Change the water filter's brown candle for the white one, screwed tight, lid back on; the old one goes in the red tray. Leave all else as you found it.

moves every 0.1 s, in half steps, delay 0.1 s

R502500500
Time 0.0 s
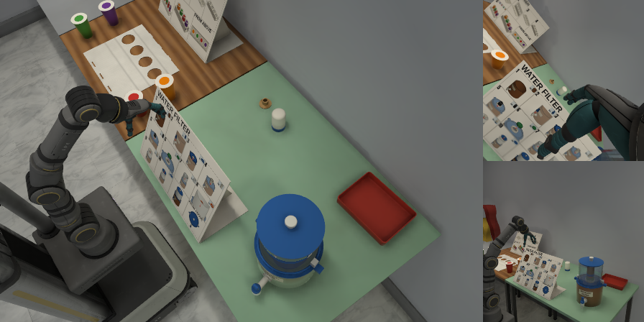C561 R420712402500600500578500563080t513490603i518589604m503589605e354724363

R502498500
R502492500e500492500
R502482500e500482500
R502472500e498472498
R500464500e498464498
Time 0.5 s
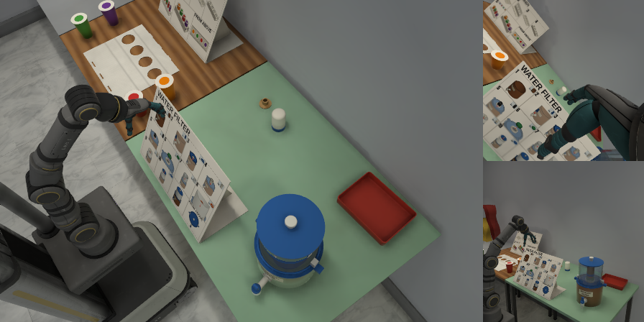C561 R420710402500600500578500563080t513490603i518589604m503589605e354721363

R500456500e500458500
R502448500e507454505
R502440502e516454510
R502444502e509452507
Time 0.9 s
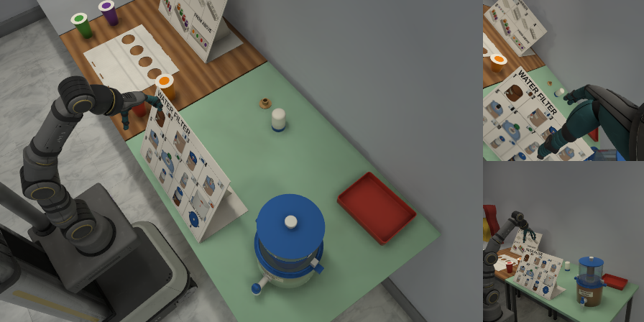C561 R420701402500600500578500563080t513490603i518589604m503589605e356713364

R502448502e505452503
R502452500e500450500
R502450500e500452500
R502450500e500452500
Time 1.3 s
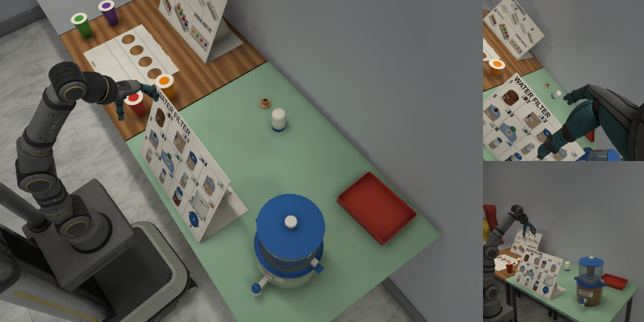C561 R420691402500600500578500563080t513490603i518589604m503589605e356704364

R502452500e498450498
R502452500e498450498
R502450500e500450500
R502450500e500450500
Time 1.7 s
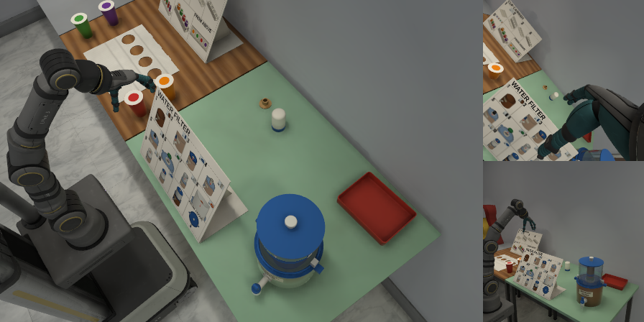C561 R420682402500600500578500563080t513490603i518589604m503589605e356695364

R502448500e502450502
R502450500e500450500
R502452502e498450498
R502452502e498450498
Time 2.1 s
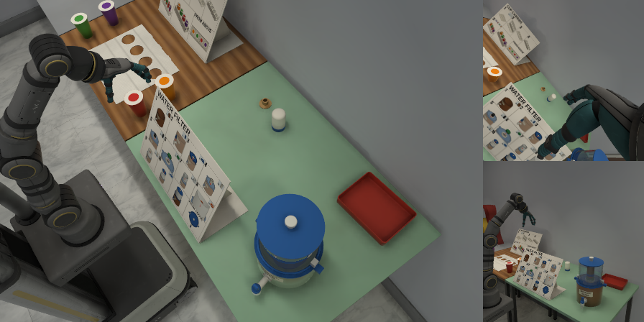C561 R420673402500600500578500563080t513490603i518589604m503589605e356686364

R500452500e498450498
R502450500e502452502
R502452500e500452500
R502450500e502452502
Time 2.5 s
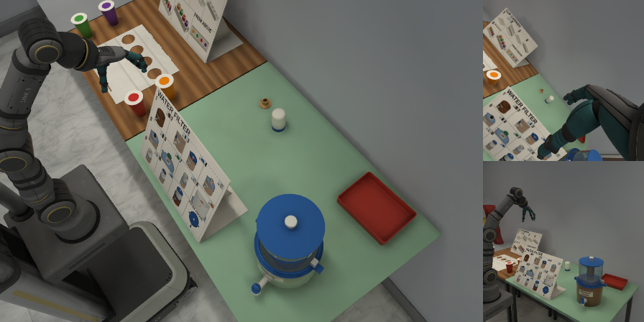C561 R420664402500600500578500563080t513490603i518589604m503589605e356677364

R502452500e498452498
R502452500e498450498
R502450500e500450500
R502450500e500450500
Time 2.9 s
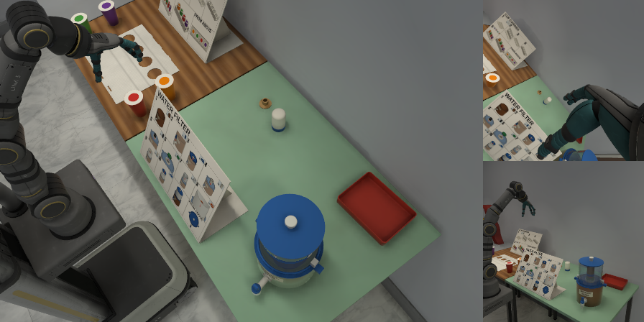C561 R420655402500600500578500563080t513490603i518589604m503589605e356668364

R502450500e500450500
R502452502e498450498
R502450500e500450500
R502450500e500450500
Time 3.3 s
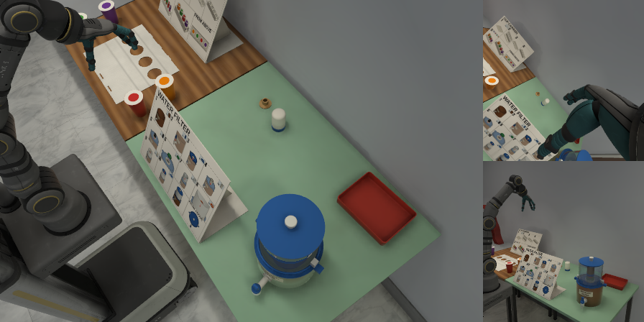C561 R420646402500600500578500563080t513490603i518589604m503589605e356659364

R502450500e500450500
R502456502e493450497
R502462502e487450492
R502470500e487458492
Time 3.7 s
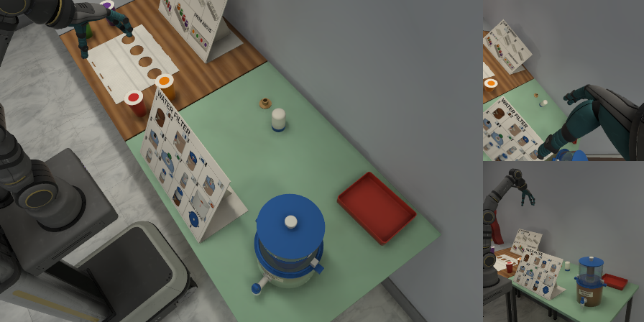C561 R420638402500600500578500563080t513490603i518589604m503589605e355650364

R502480500e493472495
Re498488498
R502496500
hold
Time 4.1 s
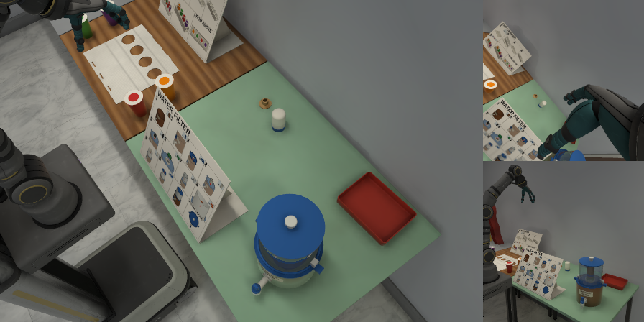C561 R420634402500600500578500563080t513490603i518589604m503589605e354646363

hold
hold
B502495502
B505486504
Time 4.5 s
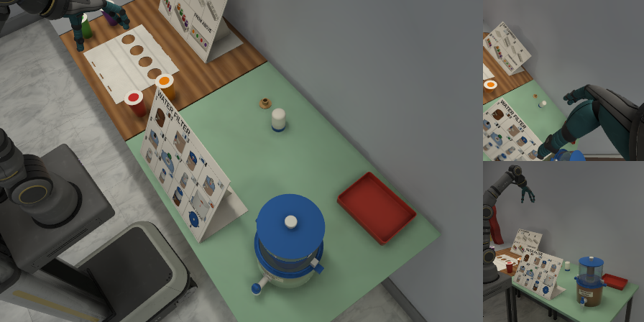C561 R420634402500600500577500563080t513490603i518589604m503589605e355646363

B510475508
B514465511
B518456515
B521449517
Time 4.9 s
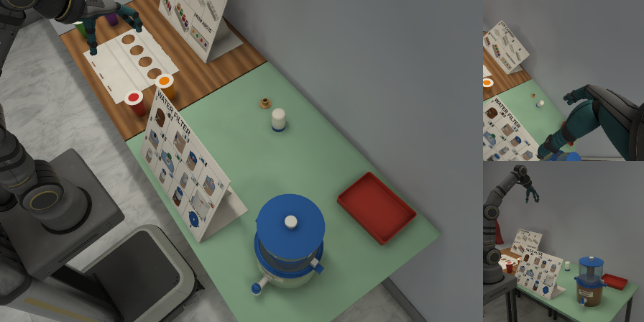C561 R432634397500600500576500566080t513490603i518589604m503589605e367646356

B524443519
B526439520
B527436521
B527436521
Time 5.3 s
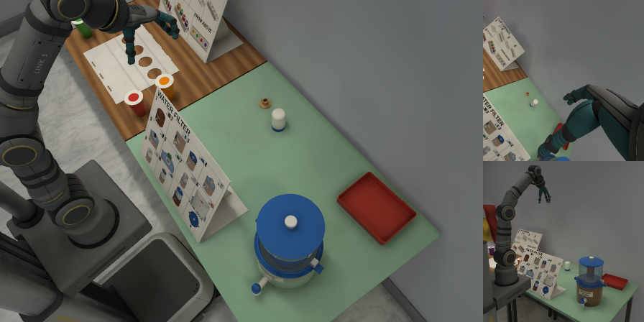C561 R453634390500600500572500570080t513490603i518589604m503589605e391646346

B526438521
B524442519
B521448517
B518455515
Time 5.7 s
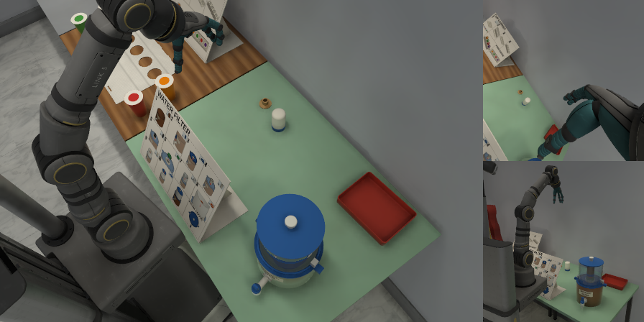C561 R474634384500600500568500574080t513490603i518589604m503589605e414646336

B515464512
B511474509
B506485505
hold
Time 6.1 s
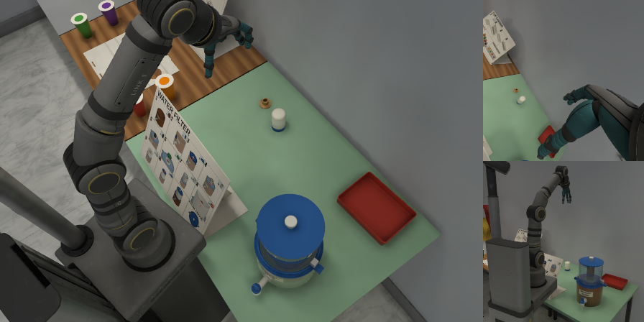C561 R485634382500600500566500575080t513490603i518589604m503589605e426646332

hold
hold
hold
hold
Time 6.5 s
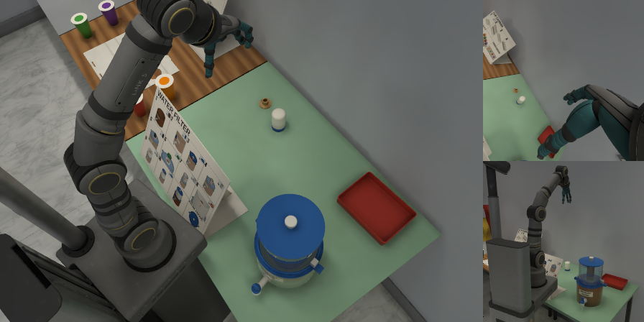C561 R484634382500600500566500575080t513490603i518589604m503589605e426646332

E503506
E516527
E534557
E550584
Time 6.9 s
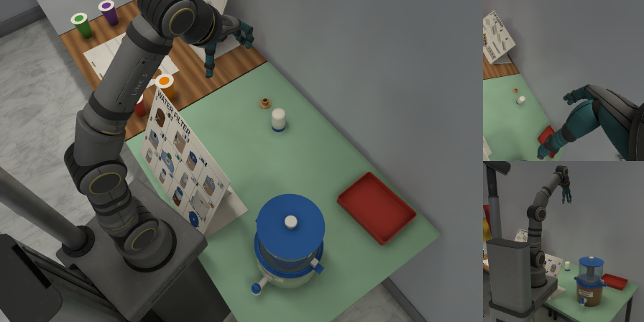C561 R484634382500600500566500575080t513490603i518589604m503589605e426646332

E556594
E549582
hold
hold
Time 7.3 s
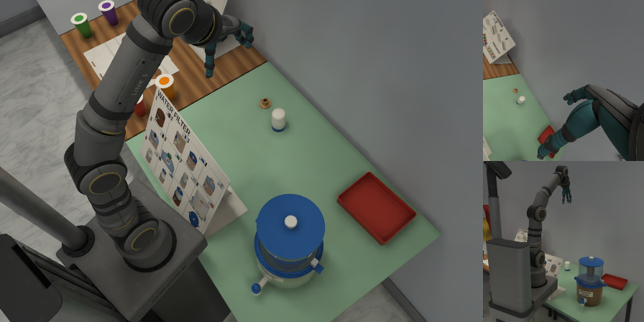C561 R484634382500600500566500575080t513490603i518589604m503589605e426646332

hold
hold
hold
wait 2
R519524481500502500500t500503501i500497501m500496500
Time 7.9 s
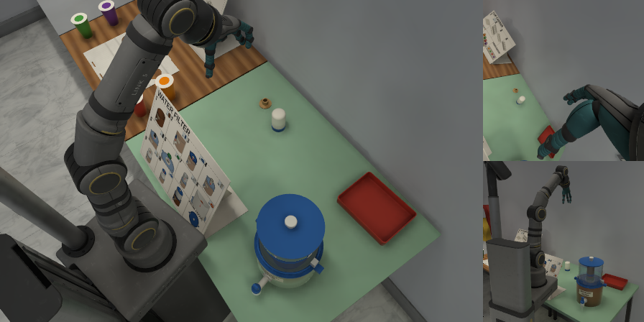C561 R484634382500600500566500575080t513490603i518589604m503589605e426646332

R535550461500506500500t500509501i500491501m500491500
R554578435500508500500t500512501i500489501m500488500
R561592425500510500500t500512500i500488500m500488500
R572602422500508500500t500506500i500496500m500497500
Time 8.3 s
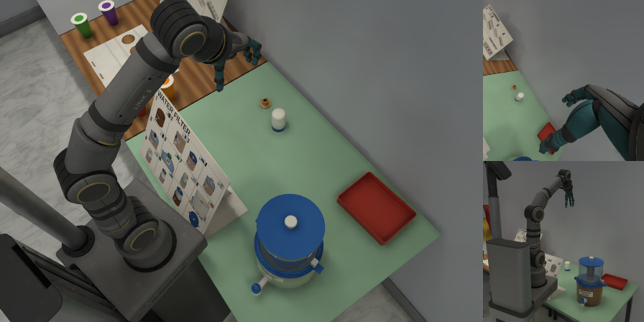C561 R490644374500600500568500573068t513499605i518579606m503580605e419646325

R577606426500508500500t500510500i500494500m500496500
R574608424500512500500t500503500i500498500
R565610420498518499500t500508500i500496500
R552610413498522499500t501522497i500487499m500492499
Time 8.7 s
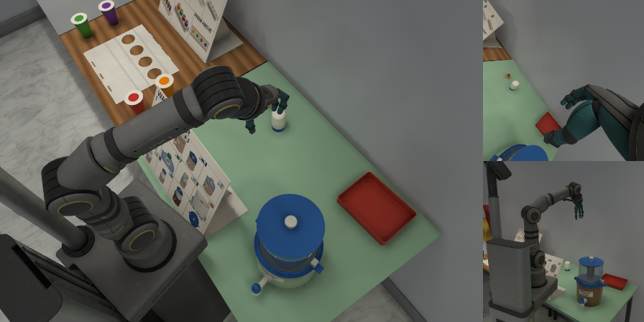C561 R503664359500600501573500569054t513507605i518573606m503575605e416646322

R545612409498524499500t500501500i500500499m500499500
R541612408500526500500t500495500i500501500m500498500
R538616411500528500500
R531620426500528500500
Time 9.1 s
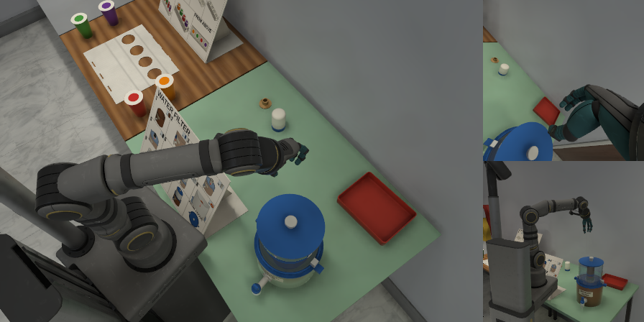C561 R511684342499600501582500557047t513512605i518571605m503572605e414647320

R524620443498526499500
R516604467498520499500
R509582484498514499500
R503548497498508499500
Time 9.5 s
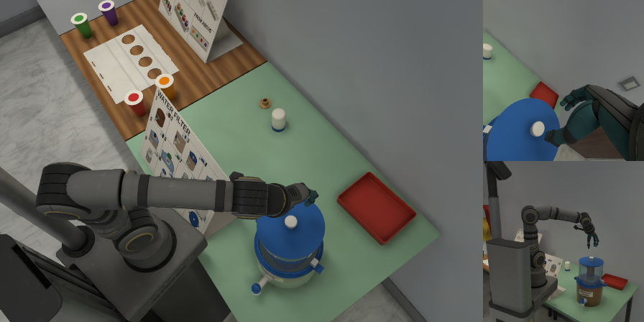C561 R515705332500600501590500544051t513508605i518571605m503572605e416646321

hold
hold
R502500501
hold
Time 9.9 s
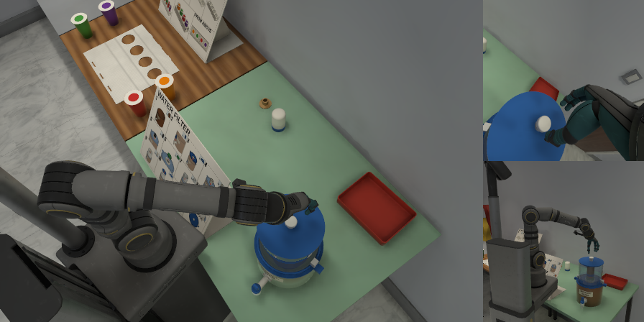C561 R515709332500600500591500541051t513508605i518571605m503572605e416646321

hold
hold
hold
R503500503
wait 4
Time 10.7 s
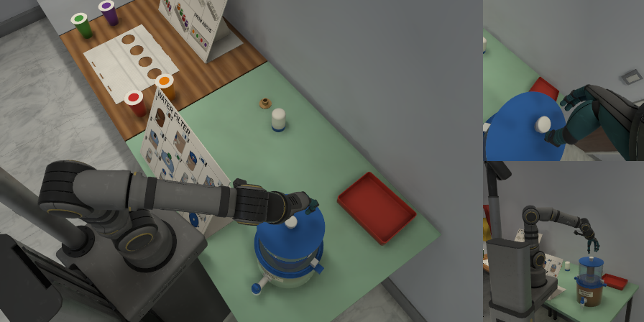C561 R515710332500600500591500541051t513508605i518571605m503572605e416646321

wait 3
R499530504
R496558505
R496574505
R499566502501500498500
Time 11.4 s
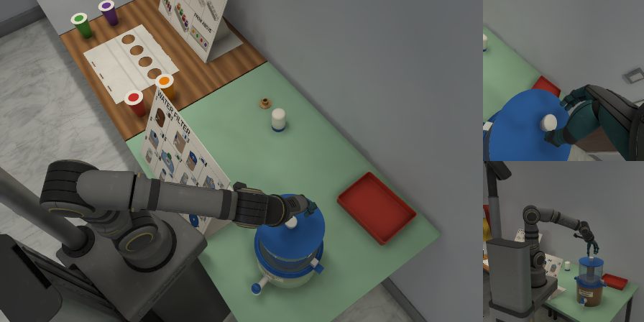C561 R515718333500600500591500541051t513508605i518571605m503572605e418646322

R500542500
R500520500
hold
hold
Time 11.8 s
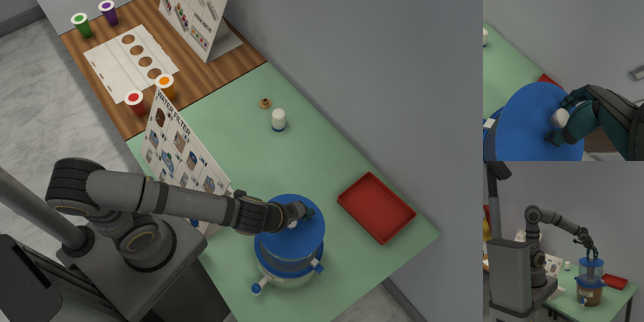C561 R514723333501600500591499541051t513508605i518571605m503572605e420646322

hold
Rt500503500i500498500m500497500
Rt500505500i500496500m500495500
Ri500496500
Rt500505500i500495500m500495500
Rt500504500i500495500m500495500
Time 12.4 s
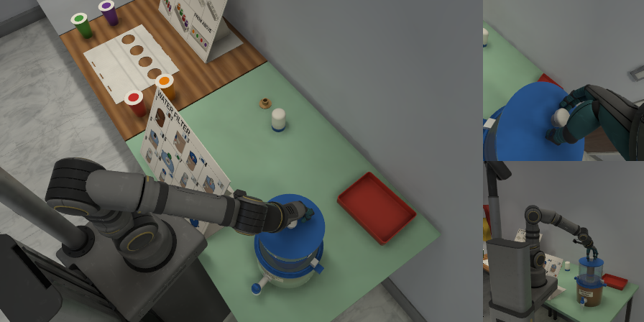C561 R514723333501600500591499541043t513512605i518568605m504567605e419646322

Rt500504500i500495500m500495500
Rt500504500i500495500m500495500
Rt500504500i500495500m500495500
Rt500504500i500494500m500495500
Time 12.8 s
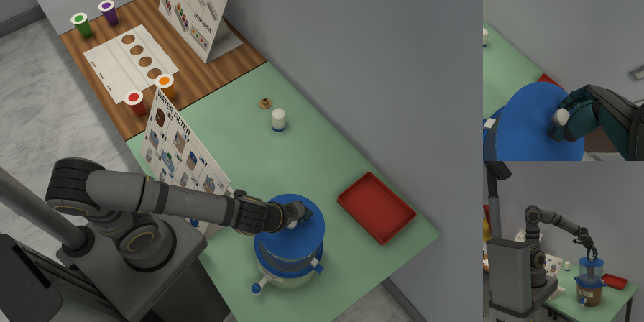C561 R514723333501600500591499541033t513516605i518562606m504561605e419646322

Rt500504500i500494500m500495500
Rt500504500i500494500m500495500
Rt500505500i500494500m500495500
Rt500505500i500494500m500495500
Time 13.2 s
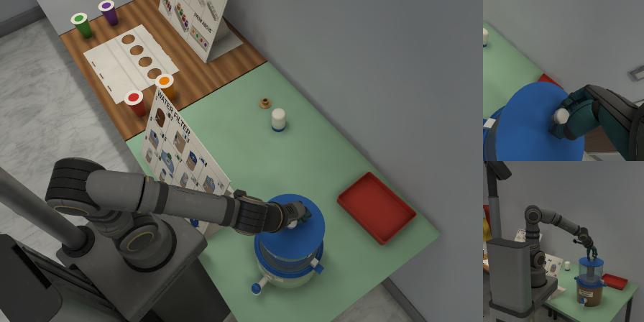C561 R514723333501600500591499541023t513520605i518555606m504555605e419646322

Rt500505500i500494500m500495500
Rt499500500i500499500m500495500
R502500501t500505498i500496498m500499499
Rt501511497i500493497m500499498
Rt501516496i499491497m500498498
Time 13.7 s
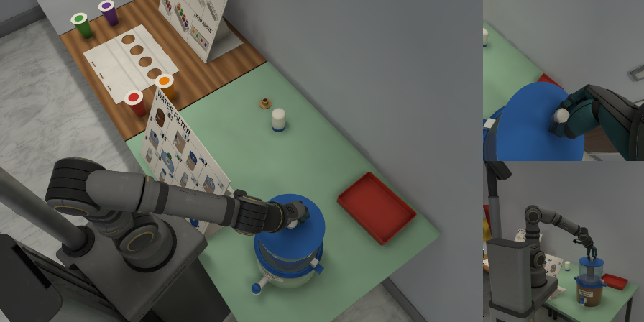C561 R514723333501600500591499541018t513522604i518552605m503552605e420646322

Rt501514497
Rt501512497m500496499
R502496501500502500500
R502486501500510500500
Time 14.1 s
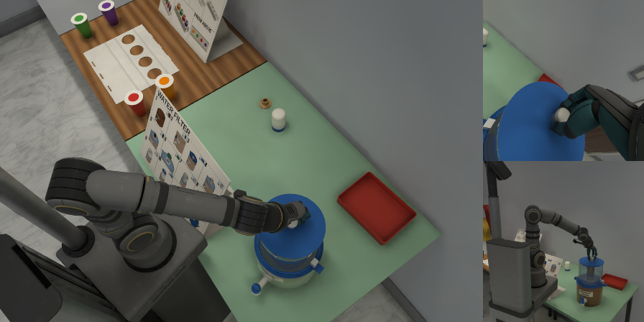C561 R514723333501600500591499541016t513523604i517552606m503553605e419646322

R501470503500518500500
R501448503500532500500
R501430509500540500500
R502422540500542500500
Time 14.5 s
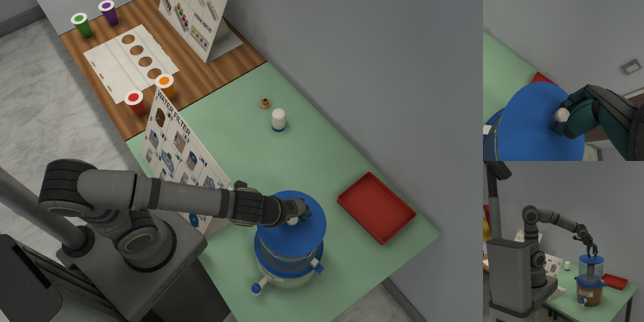C561 R514715333501600500597499525016t513524604i517552606m503552605e414646322

R501424578500534500500
R502448616500514500500
R502476637500494500500
R501500647499480502500
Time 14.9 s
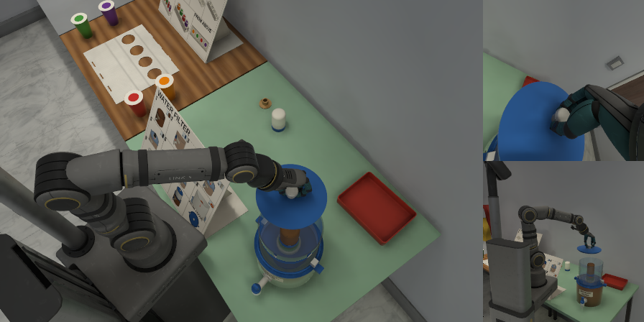C561 R515705351501600500599499514016t513524604i517552606m503552605e414646326

R499516644502476501500
R500546634502472501500
R500578615502470501500
R501610586502470501500
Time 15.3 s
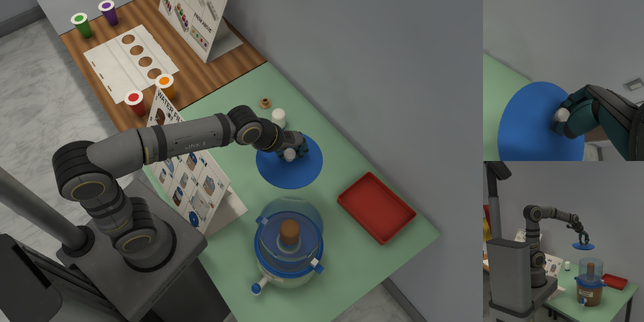C561 R515712376500600500595500530016t513524604i517552606m503552605e423646331

R501630557502472501500
R500642535500474500500t499511497
R501646525501476498500
R500648521501476498500
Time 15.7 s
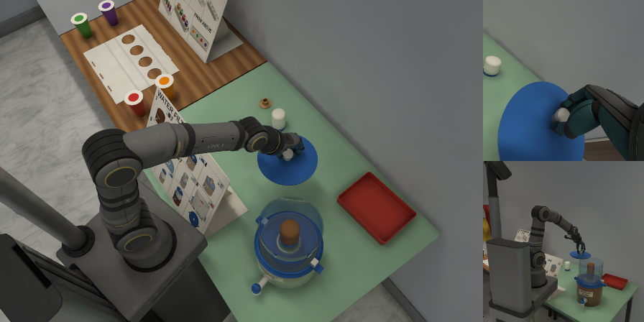C561 R515736385500600500589500546016t513524604i517552606m503552605e436648338

R502648520503476499500
R503650518502478501500
R503648518502478501500
R502646515500476500500
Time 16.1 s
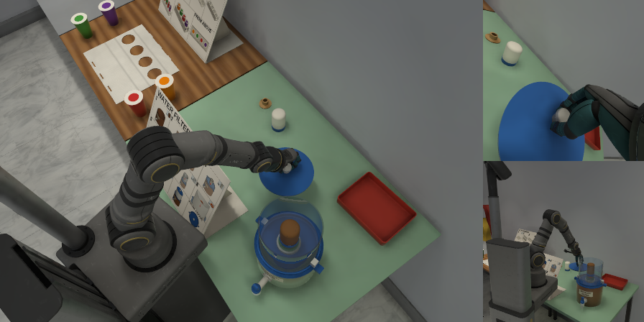C561 R515764389500600500581500558016t512523604i517552606m503553605e455657342

R500640513501478498500
R500622506501480498500
R499598502501484498500
R501572498
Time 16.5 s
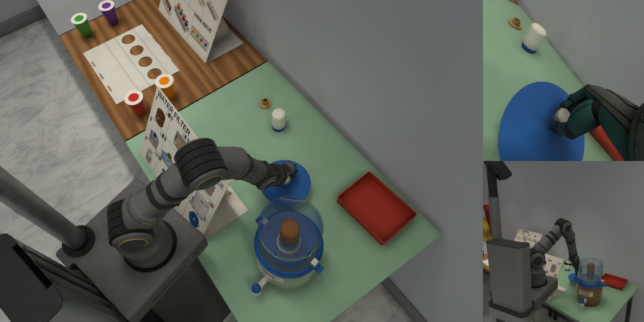C561 R515786391500600500573500569016t512523604i517552606m503553605e471672344

R501550496
R501528498
R501510498
hold
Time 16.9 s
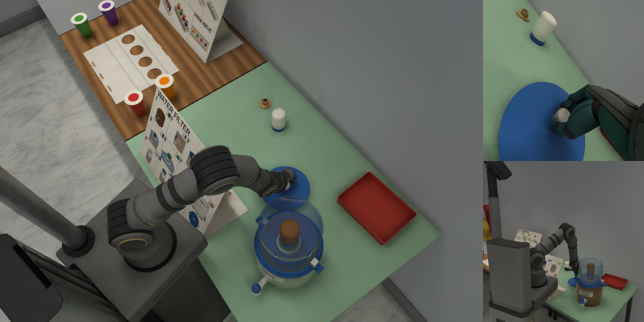C561 R516793391500600501572499570016t512523604i517552605m503552605e474677344

hold
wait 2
R499500497
Rt502511497m501495498
hold
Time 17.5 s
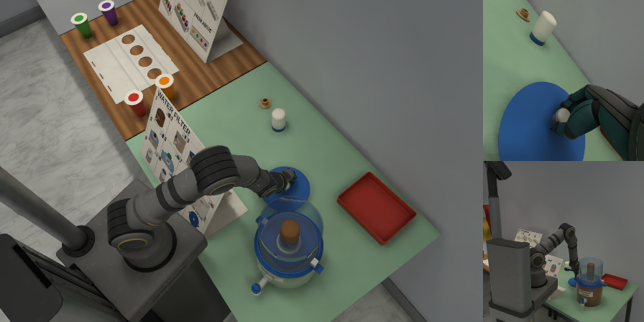C561 R515793391501600501572499570016t512523604i517552605m503552605e474677344

hold
R500502500t501509498i500494498m500497499
Rt500503499i500498499m500499499
Rt500499500i500501500m500501500
Ri500502500m500501500
Rt500498500i500502500m500502500
Rt500497500i500503500m500503500
Rt500494500i500508500m500507500
